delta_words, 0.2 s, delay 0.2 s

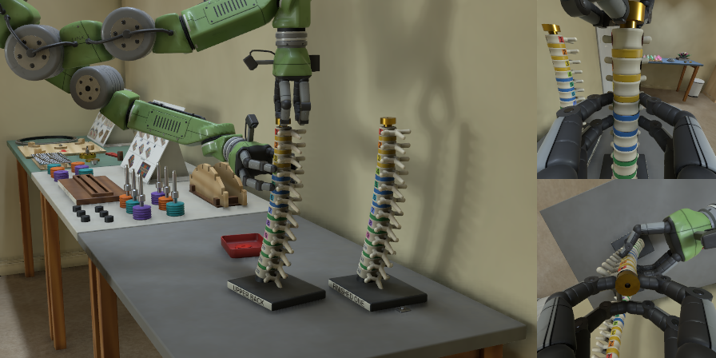R 43 174 1463, 0 100 0, -11 0 99, 23, tips 19 -18 131, 18 21 131, -18 6 130, -18 -5 130. L 20 272 1471, 53 17 -83, -84 0 -54, 29, tips 19 22 146, 18 -23 146, -18 -24 146, -18 23 146. Base. Camera 520, 0 19 98, 100 1 0

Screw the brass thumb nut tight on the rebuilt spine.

R left 5 down 1 near 13 cw 52 close 17t500525482i500464472m500468469r500533468 L down 1 close 15t500486495i500520493m501522492r501478492 B500500500
